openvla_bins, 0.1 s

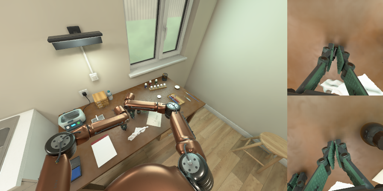R -116 216 999, 1 73 69, 85 -37 38, 5. L -183 306 907, -2 70 72, 85 -37 38, 10. Camera 1625, 0 -71 -70

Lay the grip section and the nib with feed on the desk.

128 128 128 128 128 128 0 128 128 128 128 128 128 0
